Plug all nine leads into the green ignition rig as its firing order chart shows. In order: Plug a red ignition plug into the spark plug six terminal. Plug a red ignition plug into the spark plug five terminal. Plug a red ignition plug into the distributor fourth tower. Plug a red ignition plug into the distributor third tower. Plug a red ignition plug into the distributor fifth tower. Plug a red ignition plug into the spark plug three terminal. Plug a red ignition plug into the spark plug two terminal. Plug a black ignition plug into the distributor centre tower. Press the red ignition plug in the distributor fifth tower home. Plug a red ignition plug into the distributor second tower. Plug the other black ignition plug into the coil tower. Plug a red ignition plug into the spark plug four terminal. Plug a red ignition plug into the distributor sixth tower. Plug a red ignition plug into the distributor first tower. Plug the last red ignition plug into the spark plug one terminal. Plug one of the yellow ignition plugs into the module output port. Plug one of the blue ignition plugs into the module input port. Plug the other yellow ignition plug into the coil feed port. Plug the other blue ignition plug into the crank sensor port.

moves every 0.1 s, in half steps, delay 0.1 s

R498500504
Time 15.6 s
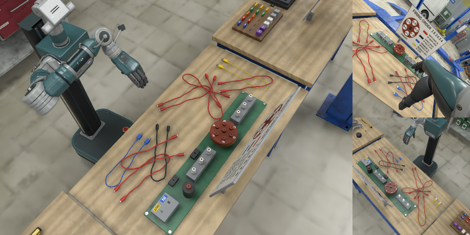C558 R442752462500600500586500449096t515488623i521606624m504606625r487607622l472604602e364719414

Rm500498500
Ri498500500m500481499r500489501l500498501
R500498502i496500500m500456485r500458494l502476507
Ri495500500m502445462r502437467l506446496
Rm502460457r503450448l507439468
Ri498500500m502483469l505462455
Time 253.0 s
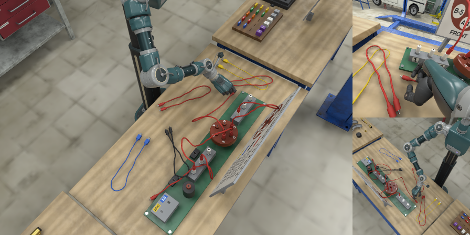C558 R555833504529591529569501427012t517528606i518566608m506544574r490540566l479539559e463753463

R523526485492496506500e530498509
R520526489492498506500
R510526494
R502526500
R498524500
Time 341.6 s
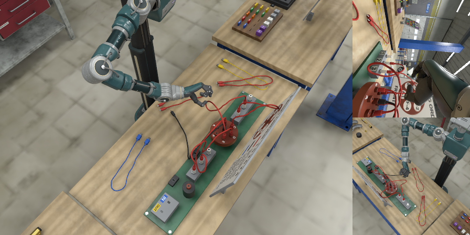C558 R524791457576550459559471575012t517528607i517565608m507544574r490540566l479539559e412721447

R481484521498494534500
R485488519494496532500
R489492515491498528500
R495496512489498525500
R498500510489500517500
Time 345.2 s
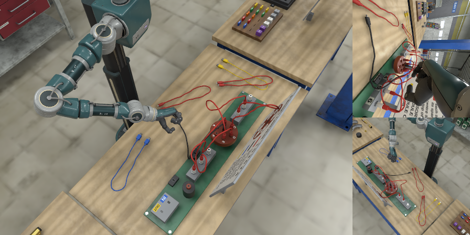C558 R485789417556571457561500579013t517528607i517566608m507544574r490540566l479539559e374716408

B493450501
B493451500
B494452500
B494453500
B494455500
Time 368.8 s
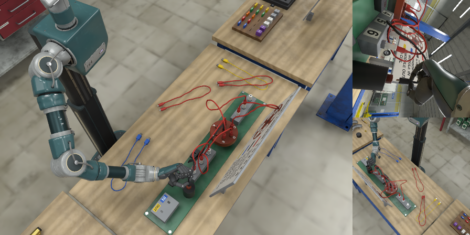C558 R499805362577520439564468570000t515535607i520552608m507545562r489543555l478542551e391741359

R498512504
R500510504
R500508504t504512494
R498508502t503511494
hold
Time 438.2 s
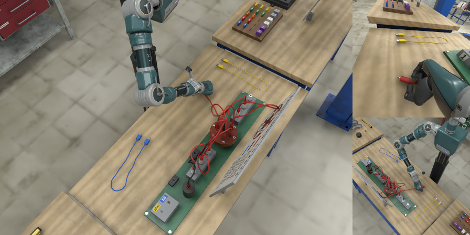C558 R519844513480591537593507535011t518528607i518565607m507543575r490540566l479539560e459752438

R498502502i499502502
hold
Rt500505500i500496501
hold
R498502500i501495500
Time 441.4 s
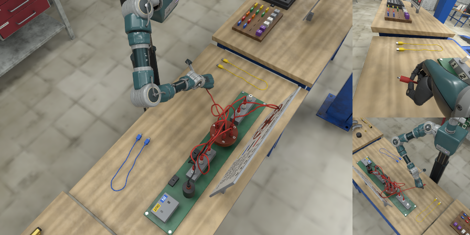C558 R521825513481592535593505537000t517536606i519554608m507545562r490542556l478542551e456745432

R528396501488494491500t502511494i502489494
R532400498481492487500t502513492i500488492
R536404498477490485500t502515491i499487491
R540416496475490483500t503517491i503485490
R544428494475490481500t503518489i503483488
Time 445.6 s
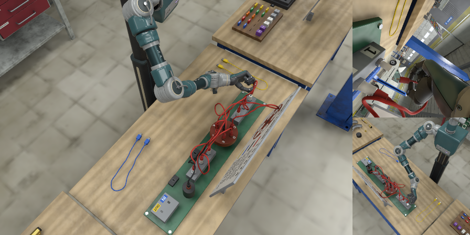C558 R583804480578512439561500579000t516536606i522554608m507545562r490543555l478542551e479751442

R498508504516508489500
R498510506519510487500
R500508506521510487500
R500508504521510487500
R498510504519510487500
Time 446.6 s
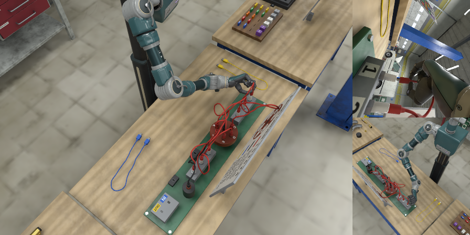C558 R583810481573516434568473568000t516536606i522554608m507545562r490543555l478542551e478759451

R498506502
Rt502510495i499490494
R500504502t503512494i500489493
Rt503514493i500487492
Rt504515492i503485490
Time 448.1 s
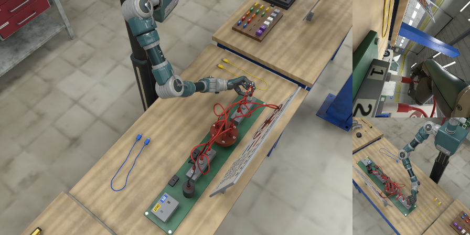C558 R582813480573515434567467566000t513538605i519554608m507545562r490543555l478542551e479761453

R494516500
hold
R494514500
R496508502496500504500
R498502502494500506500
R498498502
R498494502496498504500
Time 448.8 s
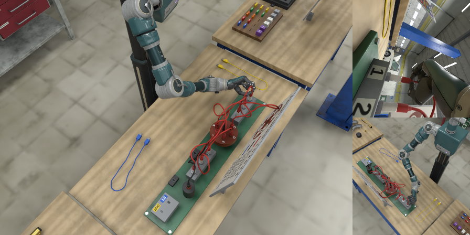C558 R582813480573516433568469567000t514538605i519554608m507545562r490543555l478542551e479761453

R498494502
R498496502498500500500t505516491i503483489
Rt505517490i504483488
Rt505518489i504482487
hold
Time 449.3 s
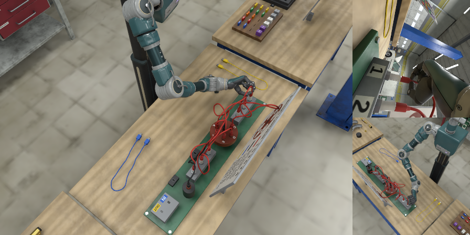C558 R582812480573516433568471568000t515538606i519554608m507545562r490543555l478542551e479760452

Rt504511495i502489492m500499503r500499502l501499502
R500498502t503498499i500504498m500498507r500498506l500499503
Rt502489501i498514499m500499507r500498509l501498507
R498500504t501488501i498515499m499499508l500499504
R494498506t500489501i497512500m499500506r500499504
R488494507t500495500i499504500r500500502l500500502
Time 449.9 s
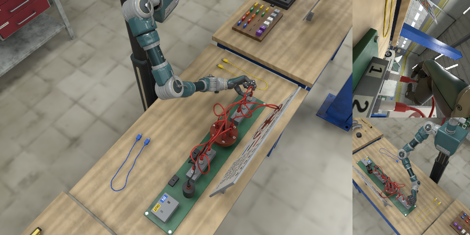C558 R582812480573516434568471568013t517527606i518568607m506543572r490541564l478540557e479760452

R480486511t500499500
R475480515500500502500
R479474521502498508500l500499501
R483470523507494516500
R483472531511492525500
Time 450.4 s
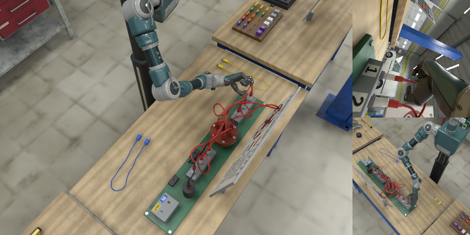C558 R577807484573520435568473568017t517525606i517570607m506543574r490540566l478540559e474758447

R478480539513492531500e495474470
R476486545513490531500e503476476
R476490547513490531500e507478482
R476492545515492531500e511478485
R476496545515494531500
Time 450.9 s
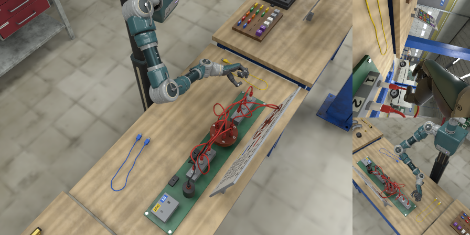C558 R571804493569545444568483571017t517525606i517570607m506543574r490540566l478539559e474753442

R478498547515494531500
R476500549516494533500
R476500547518494533500
R476500547518494533500
R478498547517496531500e538476500
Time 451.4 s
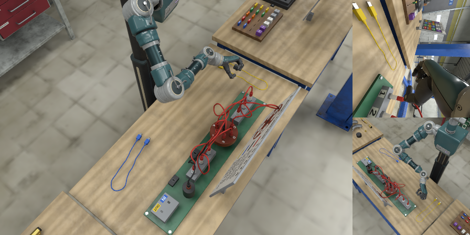C558 R564805506555572457567493573017t517525606i517570607m506543574r490540566l478539559e480748440

R478498547517498531500
R478500547518498533500
R478500547520496533500
R480500543519498531500
R482500543519498531500
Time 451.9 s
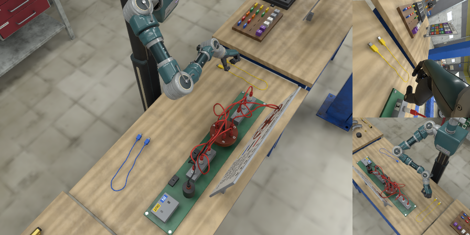C558 R558805519532591472566500575017t517525606i517570607m506543574r490540566l478539559e490743441

R482500543521498531500
R484500541521500531500
R484500541521500529500e528484509
R484500543521500529500
R482502543521500529500
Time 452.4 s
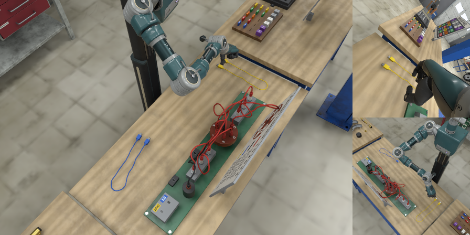C558 R551806532502600493564504577017t517525606i517570607m506543574r490540566l478539559e498739444

R484506541521500529500
R484518539523500529500
R486532539525500527500
R490558537523500523500
R491578528521500519500
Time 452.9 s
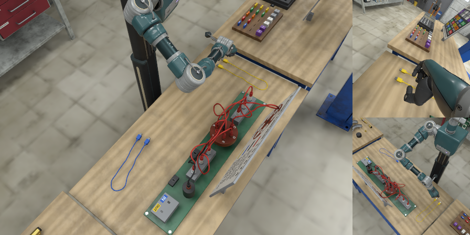C558 R546811543476596514562504578017t517525606i517570607m506543574r490540566l478539559e501743450

R495582518517500513500
R498574510510502506500
R500558504
R500542502502500498500
R500526502
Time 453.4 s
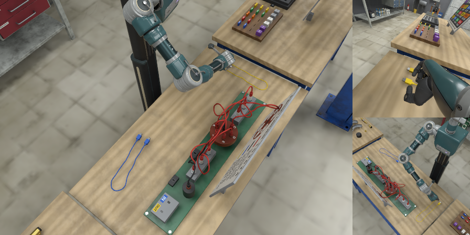C558 R546830546468592524562501578017t517525606i517570607m506543574r490540566l478539559e498753458

R498516500e500502506
hold
R500502502
hold
hold
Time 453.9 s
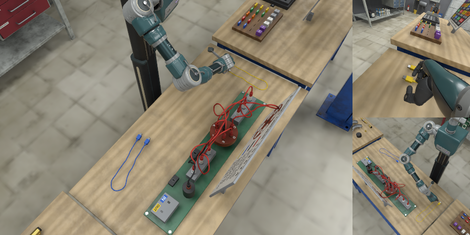C558 R546833546469592525562500578017t517525606i517570607m506543574r490540566l478539559e498753459

hold
R511518520502498504500
R522536533504498508500
R515540527504498506500
R504536510
R498528500
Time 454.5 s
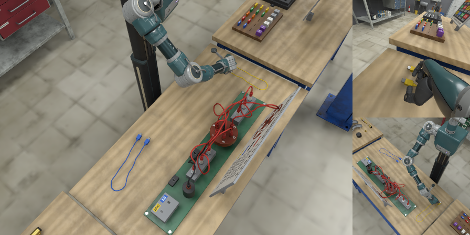C558 R549840551465590527561500579017t517525606i517570607m506543574r490540566l478539559e499759469

R498518502
R500512502
hold
hold
R498500502
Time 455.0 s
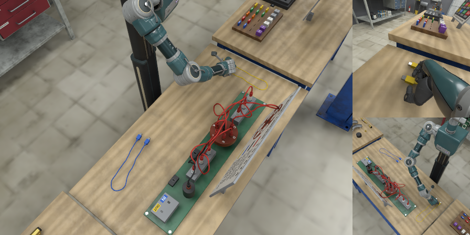C558 R549843551465590527561500579017t517525606i517570607m506543574r490540566l478539559e498761471

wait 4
R500500500t500505500i500496501
hold
Ri501495500
R500500502i501494500
Ri501494500
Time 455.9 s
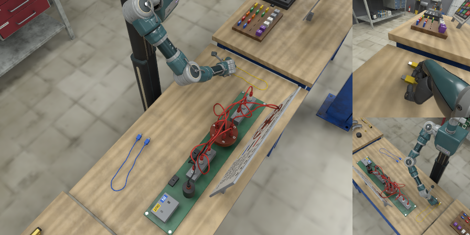C558 R549844550465590527561500579010t517529607i518565608m506543574r490540566l478539559e498761471

Rt500501500i500495500
Rt500503500i500494500
Rt500499500i500499499
Rt501506497i501493496m500500498r500500499l501500499
Rt502513493i503487491m500500497r500500497l501500497
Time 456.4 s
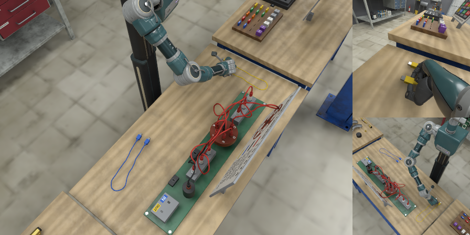C558 R549844551465590527561500579007t517530607i518560608m506543574r490540566l478539559e498761471

Rt503518491i504483490m500500497
Rt502517491m500500497r500500497l501500497
R498496502t502518490i504481489m500500497r500500497
R500488502t501518490m500500497l500501498
R498476500i504481488m500500497r500500497l500500498
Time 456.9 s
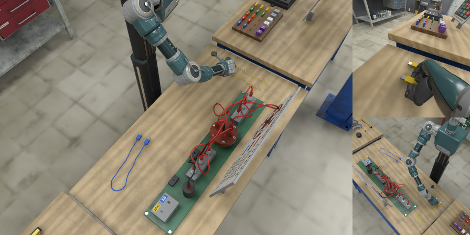C558 R549843551465590527561500579005t518532607i518560609m506543570r490540562l479539555e498761471

R490458494
R477442489498502502500m500500497r500501497l500501498e503466446
R461430476498504504500e497452426
R446422464498508506500m501500497l500501498
R436424455496510506500m500501498r499501498l500501499
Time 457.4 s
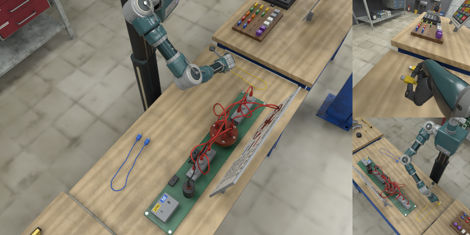C558 R544831547465590526562501578005t518532607i519560609m506543565r490541558l479541552e498753459

R430430451496514506500
R427438445496516508500
R427444439496518508500
R427454435498520508500
R427464431498522506500
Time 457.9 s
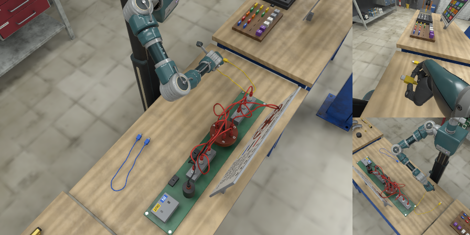C558 R526813532464589528572508569006t518532607i519560609m506544563r490542556l478542551e483741436

R426472425496522506500
R428478421494522504500
R430486419490522502500
R432492419488522501500e389442475
R434496419488522499500e391438485
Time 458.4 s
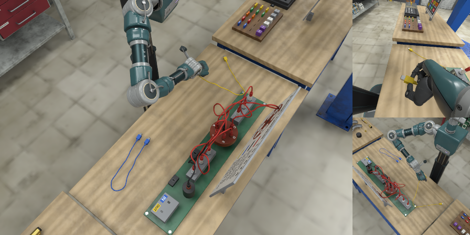C558 R505806508468589531586513549006t518532607i519560609m506544563r490542556l478542551e447726422

R436498417486524499500
R438500415484524499500
R442500415482522497500
R444498415478520497500
R446498414476520497500
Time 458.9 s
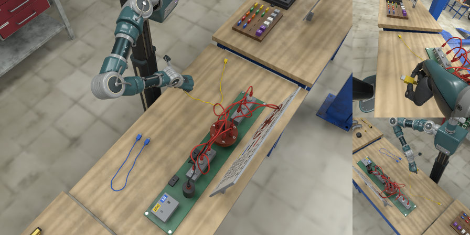C558 R490805487476594525594516529006t518532607i519560609m506544563r490542556l478542551e424713423

R450498414476518497500
R454500414474518499500
R458500414472518499500
R460498414470518499500
R462498414470518499500
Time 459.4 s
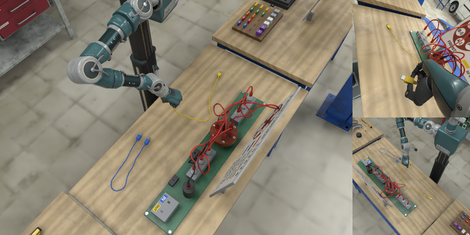C558 R476805459481598504598519506006t518532607i519560609m506544563r490542556l478542551e407695430

R464498412470516501500e467474522
R466500412470516501500
R470498409470516501500
R470498409472516503500
R474498409472518503500
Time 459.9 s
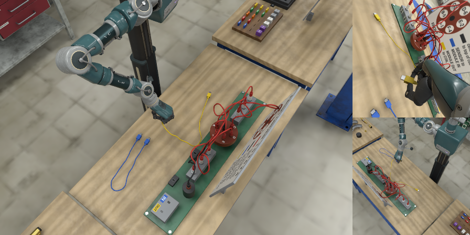C558 R467805433479596481597518485006t518532607i519560609m506544563r490542556l478542551e400690434

R476498407470518505500
R478498407470516505500
R480498407470514507500
R482500407470514507500
R486498407468514508500
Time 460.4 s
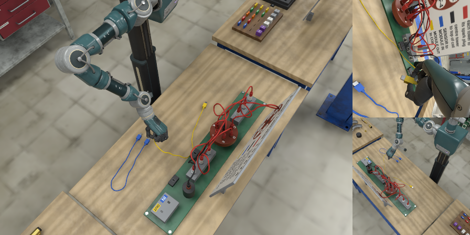C558 R460805409471588462593517468006t518532607i519560609m506544563r490542556l478542551e401691434

R488498408468512510500
R492500408469512512500
R494502408469512512500
R498504408469512512500
R500506406469512512500
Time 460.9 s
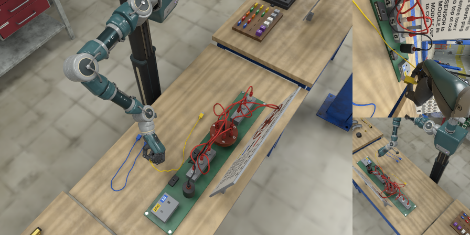C558 R457805380457569442586513451006t518532607i519560609m506544563r490542556l478542551e410700428

R503510404471512511500
R507514402471510511500
R513520401473508511500e575556478
R518526405474508507500e585564482
R524528417478504503500e584564490
